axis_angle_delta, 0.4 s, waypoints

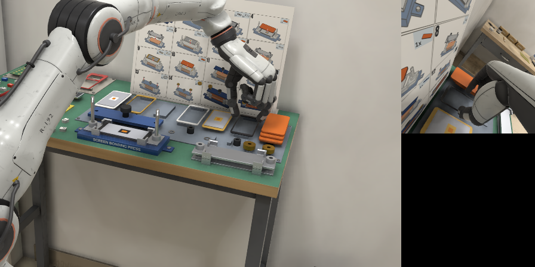R 755 -255 45, 1 1 -100, 4 -100 -1, 25, tips 21 34 177, 22 98 178, 9 62 106, -14 57 94, -31 55 85. Base. Camera -388 -464 523, 87 25 -43, 32 -94 9

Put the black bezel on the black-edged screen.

position: 0.0 0.0 -1.6; rotation: -0.99 -0.17 0.00 0.5; gripper: 2.4; thumb: 0.0 0.0 0.0; index: 0.0 0.0 0.0; middle: 0.0 0.0 0.0; ring: 0.0 0.0 0.0; little: 0.1 0.0 -0.1
base: 0.0 0.0 0.0
